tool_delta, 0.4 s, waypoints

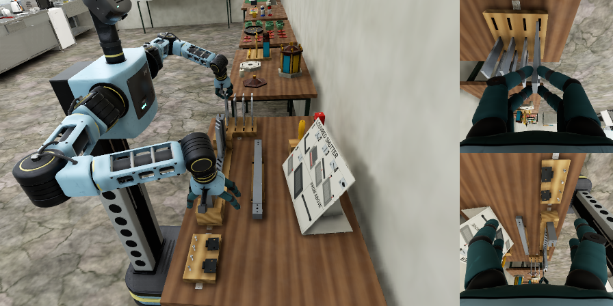R -87 551 546, 3 95 31, -100 0 9, 112, tips 19 -66 131, 19 66 131, -19 66 131, -19 -66 131. L -75 627 1402, 4 90 43, -100 1 8, 3, tips 18 8 131, 19 -12 131, -19 -12 131, -19 8 131. Base. Camera 892, -4 59 81, 100 8 0

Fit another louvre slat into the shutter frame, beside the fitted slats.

R500498501 L569442455491499483497t500489494i500518490m500518490r500482489 B500500500
